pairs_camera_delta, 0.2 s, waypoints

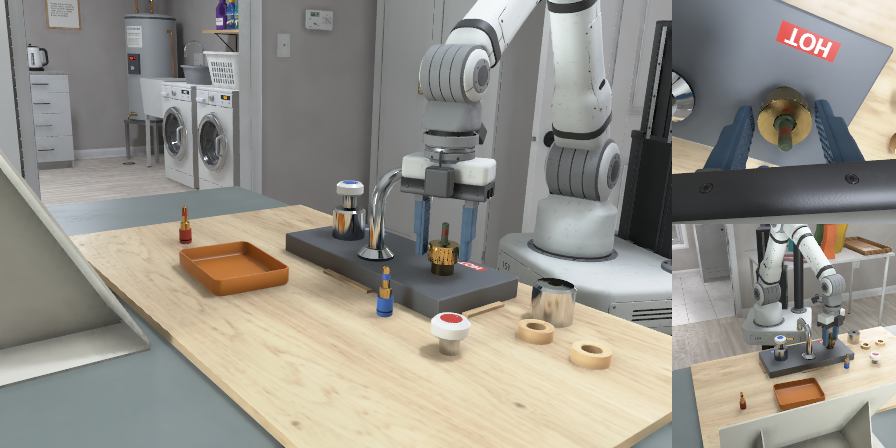R 142 32 841, -2 96 27, 88 14 -45, 49. Camera 1117, 3 -97 -26

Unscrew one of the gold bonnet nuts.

position x=+0 y=+0 z=+0 rotation rx=+0.0 ry=+0.0 rz=+0.1 grip=-40
